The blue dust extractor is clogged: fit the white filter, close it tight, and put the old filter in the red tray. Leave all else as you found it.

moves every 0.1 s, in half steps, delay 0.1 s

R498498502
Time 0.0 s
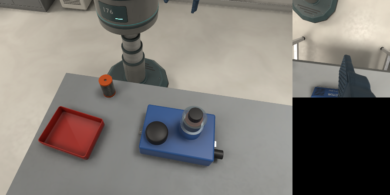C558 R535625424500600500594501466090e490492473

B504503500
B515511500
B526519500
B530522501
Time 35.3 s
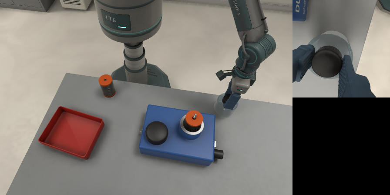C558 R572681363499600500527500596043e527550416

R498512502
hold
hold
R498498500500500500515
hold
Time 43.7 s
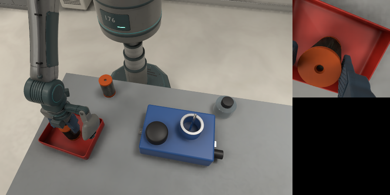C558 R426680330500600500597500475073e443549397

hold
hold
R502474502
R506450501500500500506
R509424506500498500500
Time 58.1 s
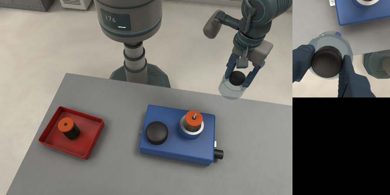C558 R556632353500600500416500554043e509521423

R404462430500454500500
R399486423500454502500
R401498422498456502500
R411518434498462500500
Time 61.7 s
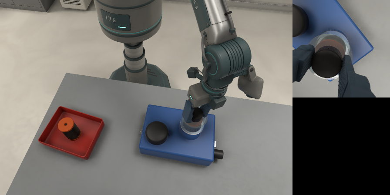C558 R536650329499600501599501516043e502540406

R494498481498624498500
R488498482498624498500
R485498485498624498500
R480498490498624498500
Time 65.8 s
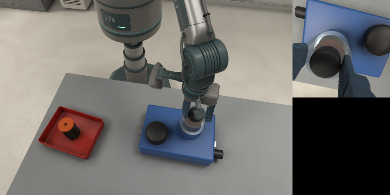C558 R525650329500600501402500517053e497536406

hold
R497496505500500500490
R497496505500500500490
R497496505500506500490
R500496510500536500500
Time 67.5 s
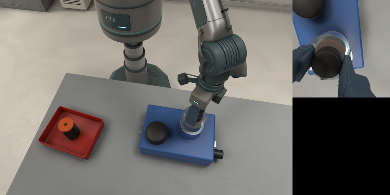C558 R535650331499600501576500565043e502538407

R504496481498622498500
R498496480498622498500
R494496481498624498500
R488496482498624498500
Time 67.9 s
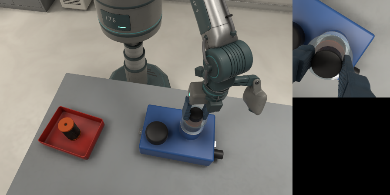C558 R536651327499600501598501482043e502542404

R485496485498622498500
R481496487498622498500
R478496492498622500500
R475496497498622500500
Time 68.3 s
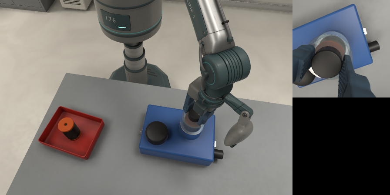C558 R534651323500600501548501412043e500544403

R476496501498620500500
R476496505498608500500
R481496508498590500510
R487496507498554502500
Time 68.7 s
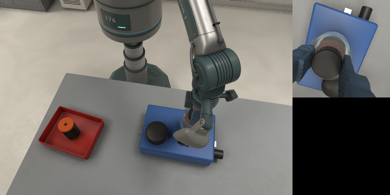C558 R529651323501600500468501405043e498542403

hold
hold
R501496504500498500500
hold
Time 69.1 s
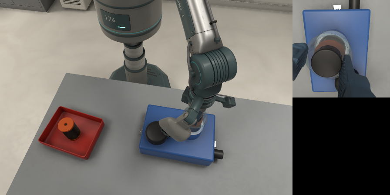C558 R528650323500600500453500412053e498542403

hold
hold
hold
R504496497500464500500
R511496492500426500500
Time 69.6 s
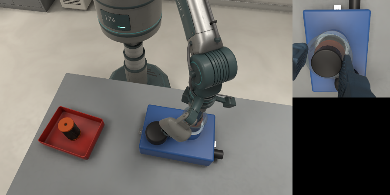C558 R529650323500600500462500408053e498542403

R519498494500400500500
R523498502498386500500
R524496509498378500500
R521496514500376500500
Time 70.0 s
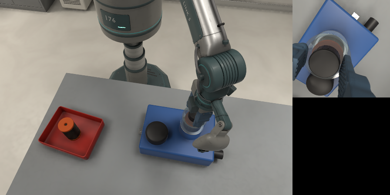C558 R533650322500600500539500408053e501544403

R518496519500378500500
R515496523500378498500
R512496528500378498500
R506498529500378500500
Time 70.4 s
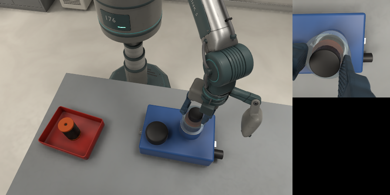C558 R537650326500600500596500473053e502542405

R498498529500378500500
R493496526500378500500
R487496525500378500500
R482496524500378500500
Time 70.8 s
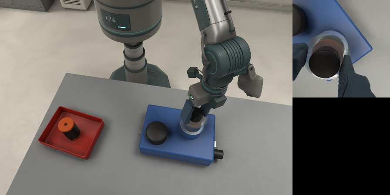C558 R536651331500600500587500549053e502538407

R478496521500378502500
R475496515500378502500
R473498509500378502500
R472498504500378500500
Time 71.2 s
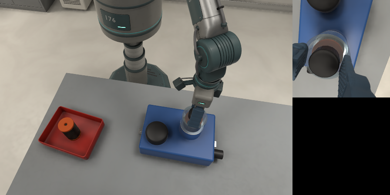C558 R531651334500600500506500600053e500533408

R473496497500376500500
R474496491500376502500
R479496486500378502500
R484496483500380500500
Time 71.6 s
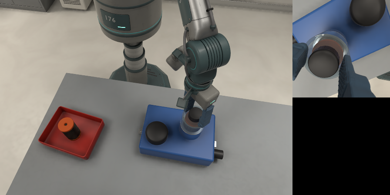C558 R526650332500600500426500567053e497534407

R491496484498392500500
R497498484498410500460
R500498492498448502460
R500498498498482500460
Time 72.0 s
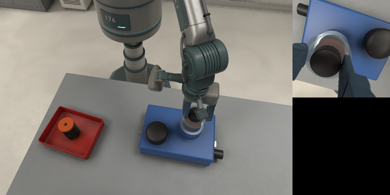C558 R525651329500600500401500512053e497535406

R498496502500498500460
R499496504500500500490
R497496505500500500490
R499496504500506500490
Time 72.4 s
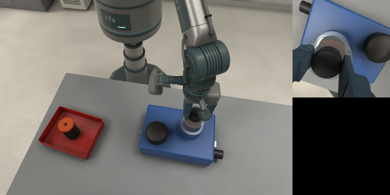C558 R526651328500600500400500508043e497536405

R500496510500536500500
R501496516500570500500
R506496519500600498500
R510496520500614498500
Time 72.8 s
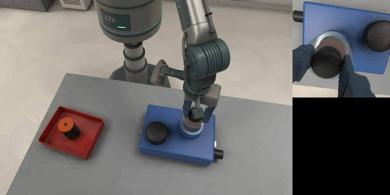C558 R526651330500600500409500542043e497535406

R516496517500620498500
R519496514500622498500
R520496510500622498500
R521496504500622498500
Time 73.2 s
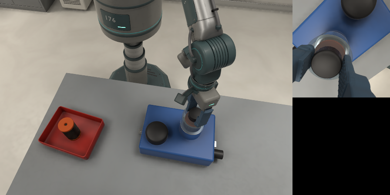C558 R530651333499600500485500599043e500534408

R520496498499622496500
R519496494497622496500
R516496489497624496500
R513496485498624498500
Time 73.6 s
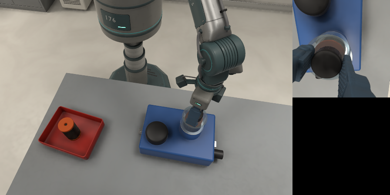C558 R535651332499600501568500573043e502537407

R509496482498622498500
R504496481498622498500
R498496480498622498500
R494496481498622498500
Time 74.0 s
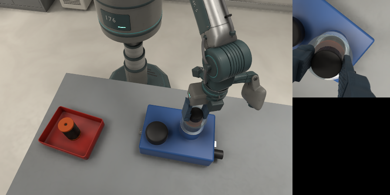C558 R536651328500600501600500504043e502540405

R488496482498622500500
R485496485498622500500
R479496488498622500500
R478496492498622500500
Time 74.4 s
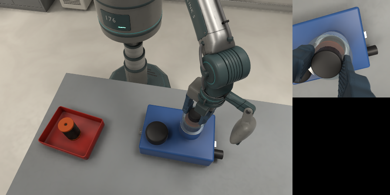C558 R534651324501600501557500418043e501544403

R475496497498624500500
R474496501498620502500
R477496507500608502500
R481496508500588502510
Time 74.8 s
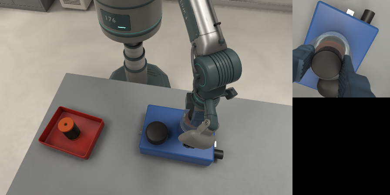C558 R530651323501600500475500403043e499543403

R487496507500552502500
R493496506500520502500
hold
hold
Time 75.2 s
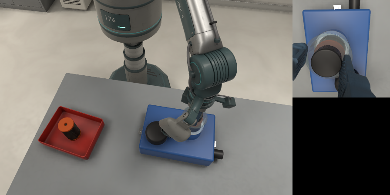C558 R528651323500600500453500412053e498542403

hold
R505496497500464500500
R511496494500426500500
R519498494500398500500
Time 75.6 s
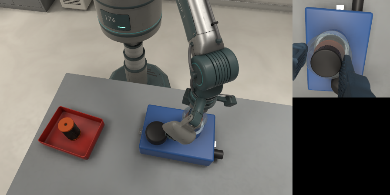C558 R529651322500600500477500403053e499543402

R523498502500384500500
R524496509498378498500
R523496514498378498500
R518496519500378500500
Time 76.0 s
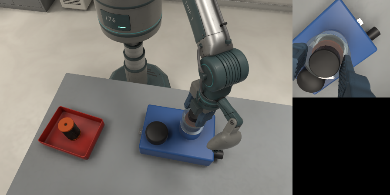C558 R535651323500600500559500419053e501544403

R515496523500378500500
R509496527500378500500
R506496529500378500500
R498498529500378500500
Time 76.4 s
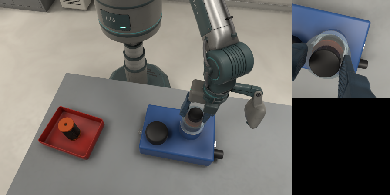C558 R537651328500600500600500495053e503541405

R493496528500378500500
R487496527500378500500
R482496524500378500500
R477498519500378502500
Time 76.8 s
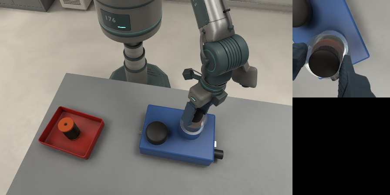C558 R535651333500600499567500575053e502535408

R474496513500376502500
R473496509502376502500
R472496504502378502500
R475498497500378500500
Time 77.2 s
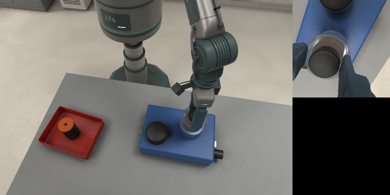C558 R530651334500600500483500599053e499533408

R476496493500378500500
R477496486498378500500
R482496483498380500500
R490498482498392502500
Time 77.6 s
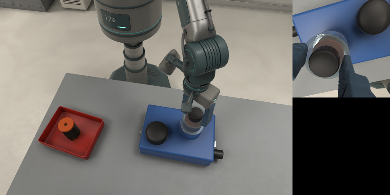C558 R525651331501600500413501549053e497534407

R499498484498410502460
R500498492500446500460
R500496498500480500460
hold
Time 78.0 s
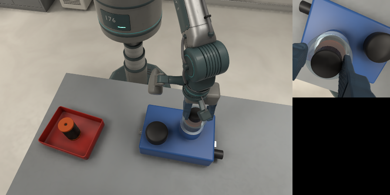C558 R526651328500600500400500508044e497536405

R497496505498502500460
R497496505498502500490
R497496505500506500490
R500496510500536500490
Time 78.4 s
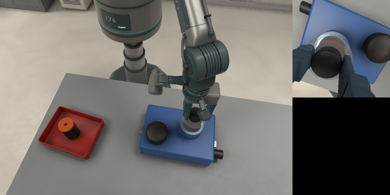C558 R526651328500600500400500509043e497536405

R501496516500570500500
R506496519500600500500
R510496520502614500500
R516496517502620498500
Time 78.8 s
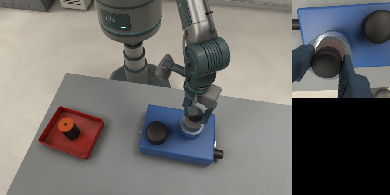C558 R527651332500600499427500568043e498534407

R517496515502622498500
R520496510502622498500
R521496504502622498500
R520496500499622496500
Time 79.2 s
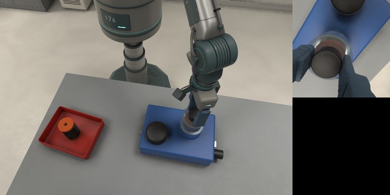C558 R531651333499600500496500600043e500534408

R519496494499624496500
R516496491499624496500
R513496485500622498500
R509496482498622498500
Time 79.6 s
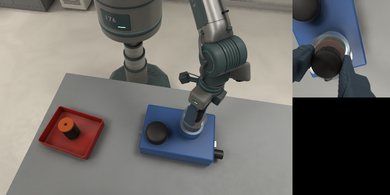C558 R535651331499600501582500557043e502538407

R504496481498622498500
R498496480498622498500
R494496481498622498500
R488496482498624498500
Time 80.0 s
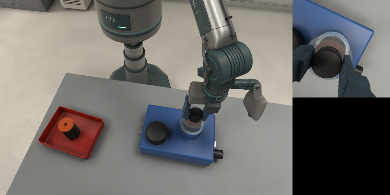C558 R536651326500600501596501472043e502542404

R485496485498624498500
R479496488498622500500
R478496492498622500500
R475496497498622500500
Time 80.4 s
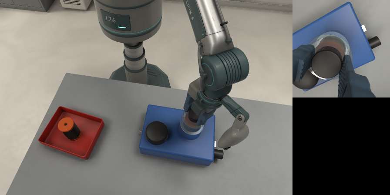C558 R533651323500600501538501407043e500544403

R474496501498620500500
R476496505498608500500
R481496508498590502510
R487496507498552502500
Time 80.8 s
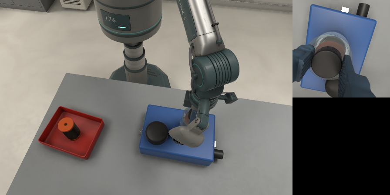C558 R529651323501600500468501405043e499543403

R493496506498518500500
hold
R499496504500500500500
hold
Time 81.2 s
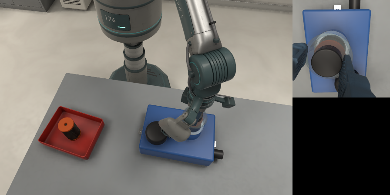C558 R528651323500600500453500412053e498542403

hold
R505496497500464500500
R513496491498426500500
R519498494498398500500
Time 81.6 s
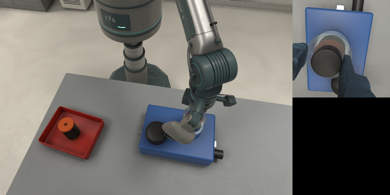C558 R530651322500600500477500403053e499543402

R523498502500384500500
R524496509500378500500
R521496514498378500500
R518496519498378500500
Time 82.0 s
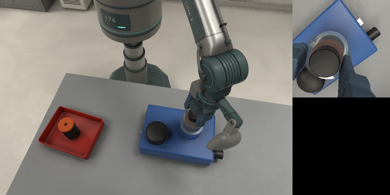C558 R534651323500600500549500413053e501545402

R515496523500378500500
R511496526500378500500
R506498529500378500500
R498496529500378500500
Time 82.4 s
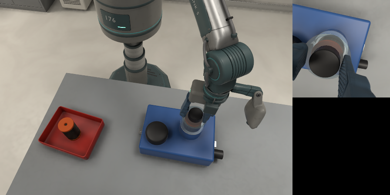C558 R537651328500600500600500495053e503541405

R491496528500378500500
R487496525500378500500
R482496524502378500500
R479498518502378502500
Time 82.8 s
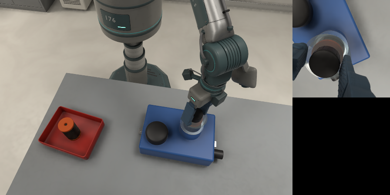C558 R535651333500600500567500575053e502536408

R475498515500378502500
R473496509500376500500
R472496504500376500500
R473496497500378502500
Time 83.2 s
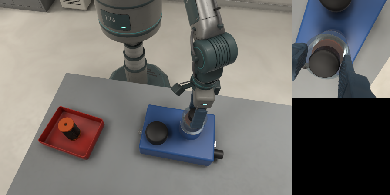C558 R530651334501600500483500599053e499533408

R476496493498378502500
R479496486500378500500
R482498483500380500500
R490498482498392500500
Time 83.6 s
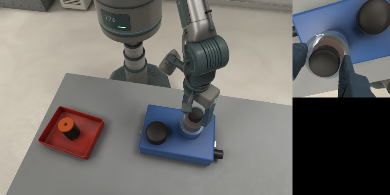C558 R525651331501600500413500549053e497534406

R497498484498410502460
R500496492498446502460
R500496498500480500460
R499496504500498500460
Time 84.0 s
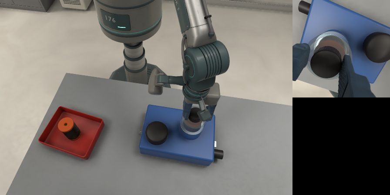C558 R526651328500600500400500508043e497537405

R499496504500502500490
R497496505500502500490
R499496504500508500490
R502496510500536500500
R507496513500570498500
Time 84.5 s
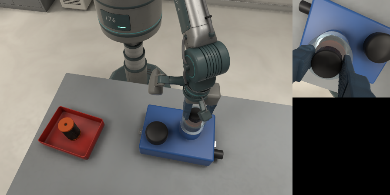C558 R526651329500600500401500513043e497536405

R509496516500594498500
R513496516500606498500
R515496513500610498500
R516496509500612498500
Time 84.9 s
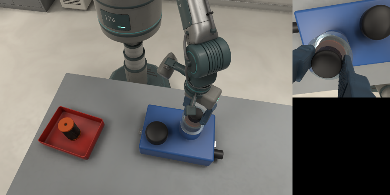C558 R527651332499600500432500573042e498535407

R517496505500612498500
R518496500500612498500
R518496496500612498500
R515496493500612498500
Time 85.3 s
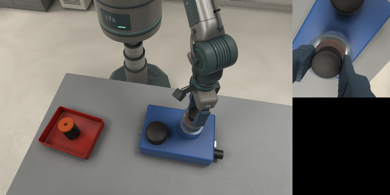C558 R531651333499600500507500600042e500535407

R512496489498610498500
R510496488498610498500
R507496484498612498500
R503496483498612498500
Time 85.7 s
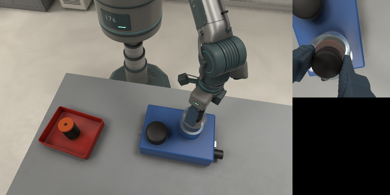C558 R535651331499600501577500564042e502538406

R498496482498612498500
R494496483498612498500
R491496484498612498500
R487496486498612500500
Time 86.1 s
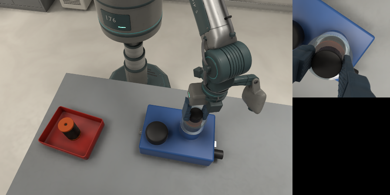C558 R536651328500600501600500498042e502541405

R483496489498612500500
R480496492498612500500
R479496496498612500500
R477496498498610500500
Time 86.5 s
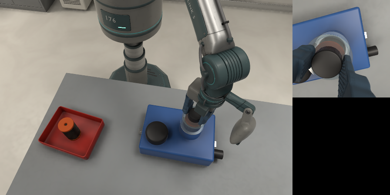C558 R534651324500600501560500420042e501543403

R480496504498592500500
R483496506498574502500
R486496509498564502500
R486496509500564500500
